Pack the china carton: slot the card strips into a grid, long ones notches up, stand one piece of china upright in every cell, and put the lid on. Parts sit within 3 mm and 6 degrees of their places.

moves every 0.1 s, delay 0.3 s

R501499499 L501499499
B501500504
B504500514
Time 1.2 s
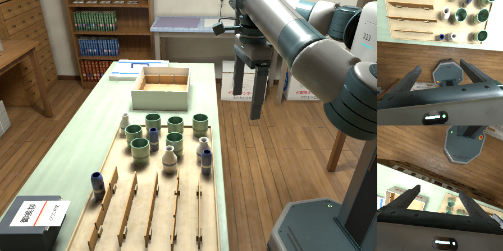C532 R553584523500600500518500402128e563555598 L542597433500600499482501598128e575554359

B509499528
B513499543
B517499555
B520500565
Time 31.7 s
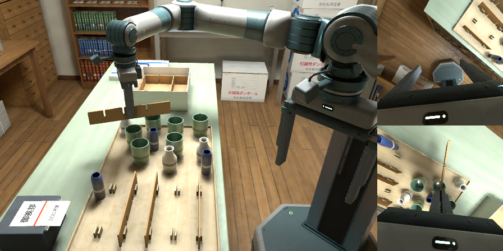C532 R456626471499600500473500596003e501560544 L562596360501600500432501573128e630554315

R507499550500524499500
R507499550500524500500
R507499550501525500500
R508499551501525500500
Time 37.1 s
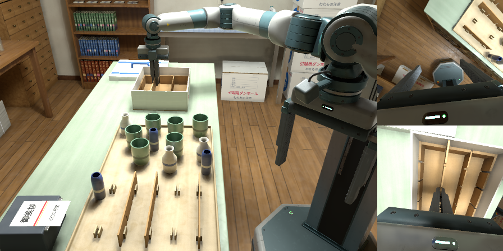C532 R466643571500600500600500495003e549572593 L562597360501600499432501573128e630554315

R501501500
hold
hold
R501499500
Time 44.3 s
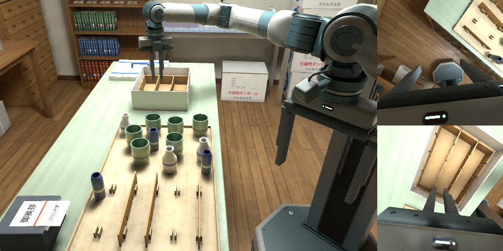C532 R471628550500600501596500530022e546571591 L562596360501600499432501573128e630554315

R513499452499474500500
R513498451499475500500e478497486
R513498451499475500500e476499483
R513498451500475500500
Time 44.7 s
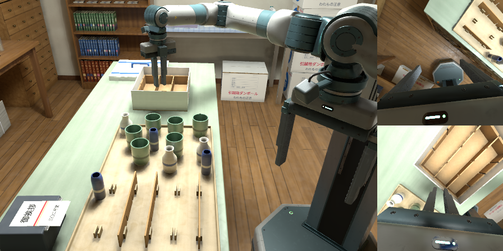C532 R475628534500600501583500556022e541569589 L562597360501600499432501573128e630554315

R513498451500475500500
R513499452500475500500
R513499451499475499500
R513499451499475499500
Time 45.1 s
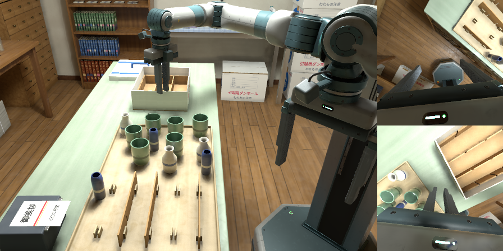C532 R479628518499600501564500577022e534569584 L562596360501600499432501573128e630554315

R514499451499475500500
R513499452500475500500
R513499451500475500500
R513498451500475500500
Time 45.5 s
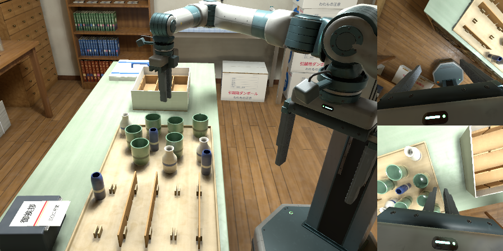C532 R483628502500600501540499592022e526566577 L562596360501600499432501573128e630554315

R513499451499475500500
R514499452499474500500
R513499452499474500500
R513498451499475500500e473491459
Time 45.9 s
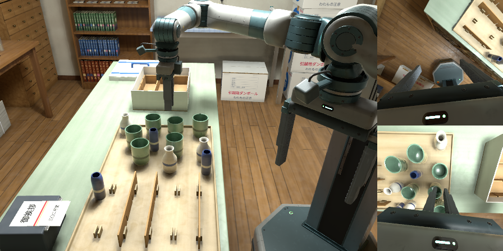C532 R487628486500600501513499599022e516564568 L562597360501600499432501573128e630554315

R513498451500475500500
R513498451500475500500
R513499451500475500500
R513499452499475500500
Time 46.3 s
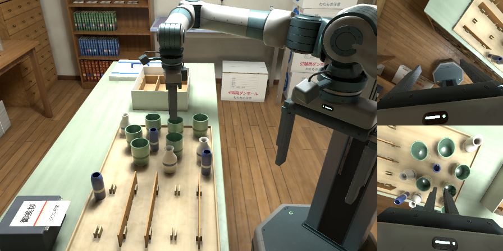C532 R491628471500600500484500599022e508562556 L562596360501600499432501573128e630554315

R513499452499475500500
R513499452499475500500
R513499451500475500500e483493451
R513499451500475500500
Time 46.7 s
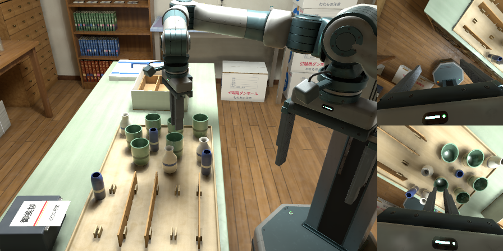C532 R495628455500600500457500590022e500560541 L562597360501600499432501573128e630554315

R513498451500475500500
R514498451499474500500
R514498451499475500500
R513499452499475500500
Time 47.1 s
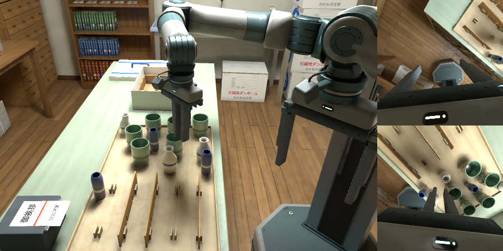C532 R499628439500600500433500574022e494558526 L562597360501600499432501573128e630554315

R513499452500475500500
R513499451500475500500
R513499451499475501500
R513499451499475501500e501497448
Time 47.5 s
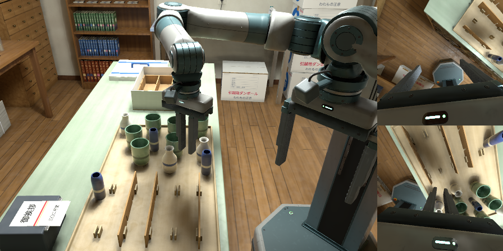C532 R503628423500600500415500552022e491557509 L562596360501600499432501573128e629554315

R513501451499475501500
R513503452499475500500
R512509459499480500500
R509512469499486500500
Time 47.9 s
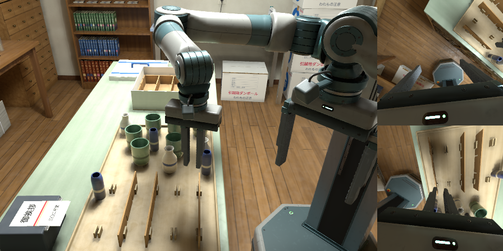C532 R507628407500600500403500526022e491557493 L562596360501600499432501573128e629554315

R505511482
R503506492
R502501498500499500500
R501499500
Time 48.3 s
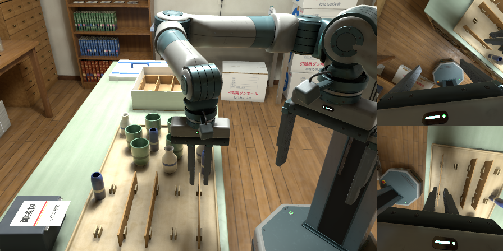C532 R511631394500600500400500505022e492557479 L562597359501600499432501573128e629554315

hold
hold
hold
hold
hold
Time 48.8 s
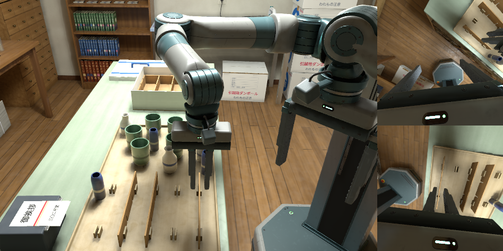C532 R511632393500600500400500503022e493558476 L562596360501600499432501573128e630554315

hold
hold
R501499501
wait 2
R502511500
R502524500
R502540500
R501548500
R501548500
R501541501
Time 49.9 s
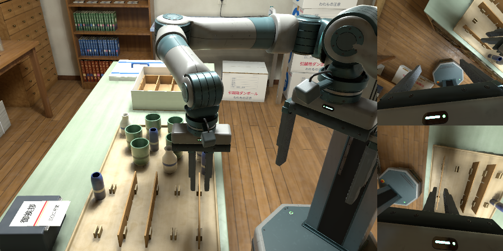C532 R511635393500600500400500503022e493560476 L562596360501600499432501573128e630554315

R501526501
hold
hold
hold
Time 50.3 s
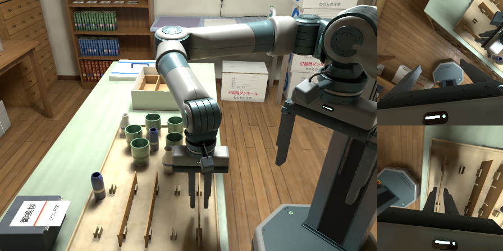C532 R511650393501600500400500503022e493569475 L562597360501600499432501573128e630554315

R501499500
R501499500500500501478
hold
hold
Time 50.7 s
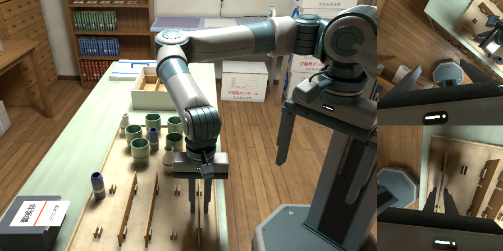C532 R511653393500600500400500503022e493571475 L562596360501600499432501573128e630554315

hold
hold
hold
R501491500
R501482500
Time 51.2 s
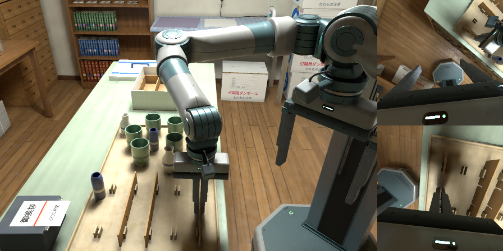C532 R511654393499600500400499503003e493571475 L562596360501600499432501573128e630554315

R501470500e499482502
R501463501
R501464501
R501472501
R501483501
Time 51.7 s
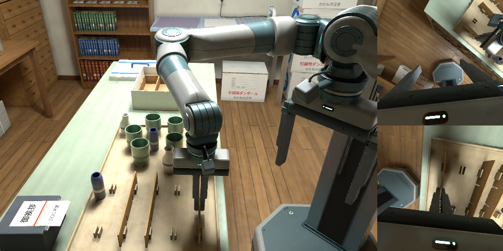C532 R511649393499600500400499503003e493568475 L562596360501600500432501573128e630554315

R501492500
hold
hold
hold
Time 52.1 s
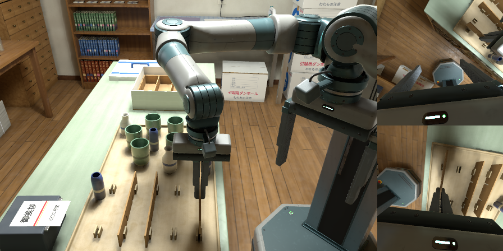C532 R511640393499600500400499503003e493562476 L562596360501600499432501573128e630554315

R501494501
R501488501
R501479501
R500472503500501500500
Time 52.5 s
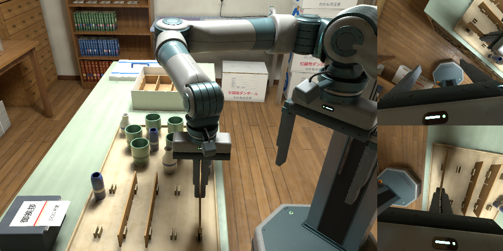C532 R511639393500600500400500503003e493562476 L562597360501600500432501573128e630554315

R497467518500504500500
R494467536500507499500
R490475554500511500500
R488486565500514499500e496494564
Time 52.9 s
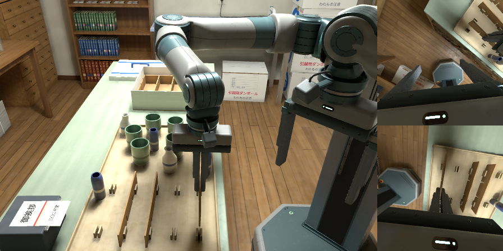C532 R511633394499600500400499503003e493559476 L562597360501600500432501573128e630554315

R486494570500516500500
R486498571501517499500
R486500571501518500500
R486500571501518500500
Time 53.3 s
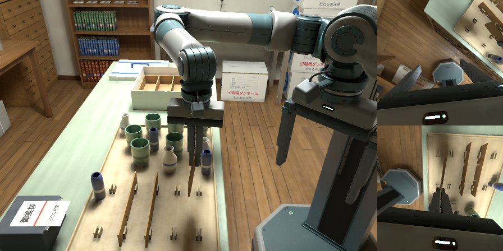C532 R507625410500600499401500516003e491556491 L562596360501600500432501573128e630554315

R486499571501517500500
R487499571501517500500
R487499571501517500500e522505568
R487499571501518500500e526505567
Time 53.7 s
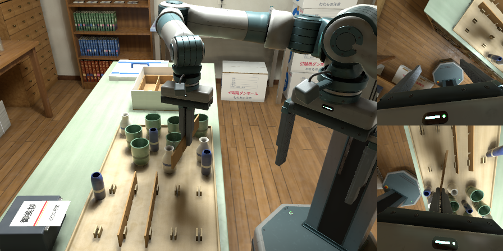C532 R502625433500600499406500535003e492557515 L562597360501600500432501573128e630554315

R487498571501518500500
R487499571501517500500
R487499571500517500500
R486499571500517500500
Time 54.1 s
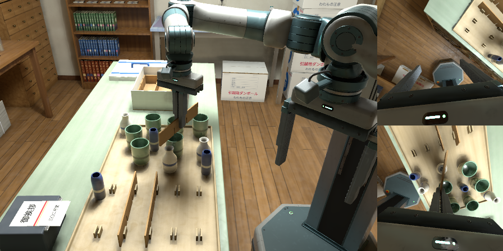C532 R497625456500600499415500553003e499559539 L562596360501600500432501573128e630554315

R487499571501518500500
R487499571501517500500
R487499571501517500500
R486499571501517500500
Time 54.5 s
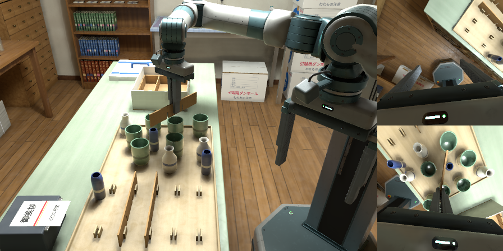C532 R492625479500600499427501568003e511562560 L562596360501600500432501573128e630554315

R486499571501518500500e542512535
R486498571501518501500
R487498571501517501500
R487499570501517500500
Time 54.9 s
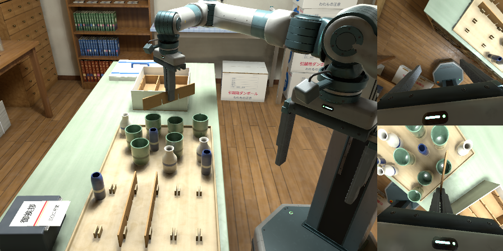C532 R486625502500600499441501581003e524566576 L562596360501600500432501573128e630554315

R487499571501517500500
R486499571501517500500e529509517
R486499571501517501500
R487501568501516501500
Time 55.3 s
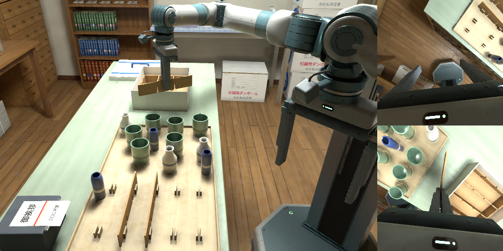C532 R481625525500600500458501591003e538569586 L562596360501600499432501573128e630554315

R489506558501514501500
R492511545501510501500
R496509527501506501500
R499505514
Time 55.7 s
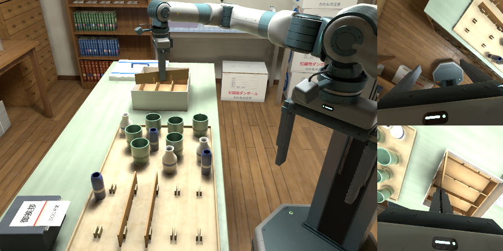C532 R476626548500600500476500597003e547572592 L562596360501600499432501573128e630554315

R500501504
hold
hold
hold
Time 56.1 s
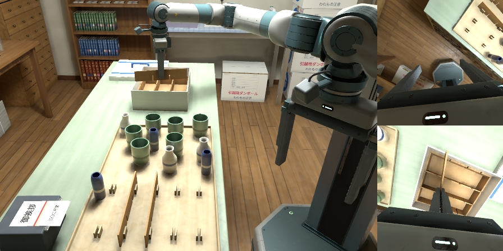C532 R474629557500600500483500599003e551572594 L562596360501600499432501573128e630554315

hold
hold
R501498499
hold
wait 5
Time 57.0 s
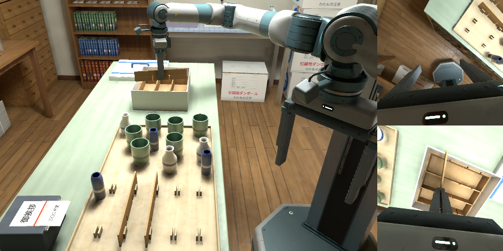C532 R474629557500600500483499599003e551572594 L562596360501600499432501573128e630554315

R502505499
R503512499499501500500e501504500
R503518500499505500500e501506500
R503520500499510500500
R502520500500515500500
R502520500500516500500
R501517500500513500500
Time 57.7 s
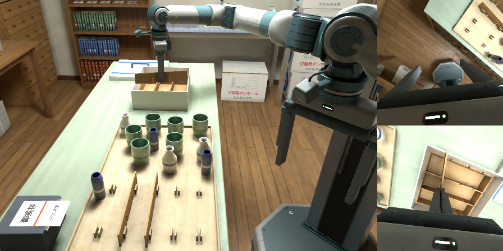C532 R474632557500600500485500599003e551572594 L562596360501600499432501573128e630554315

R501513500500508500500
R501509500
R501507500500502501500
R501507500
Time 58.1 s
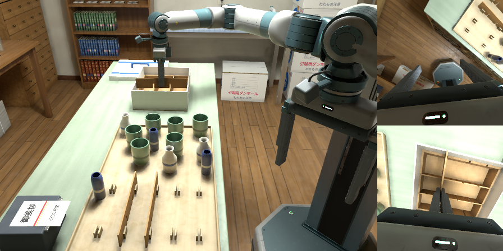C532 R475639557500600500501500600003e551573594 L562596360501600499432501573128e630554315

R502506500
hold
hold
hold
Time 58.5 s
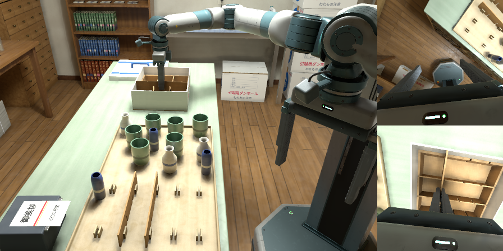C532 R474642557500600500505500600003e552573594 L562596360501600499432501573128e630554315

R501499500
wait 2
R501504500
R501510500
R502515500
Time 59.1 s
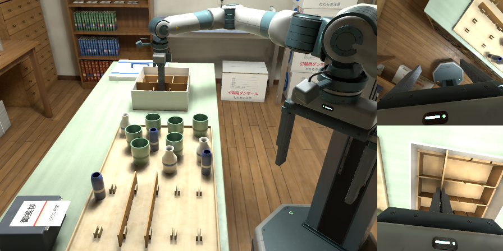C532 R475644557500600500505500600003e552573594 L562596360501600499432501573128e630554315

R502517500e496503498
R501517500e496503498
R501517500e496503498
R501514500e496502498
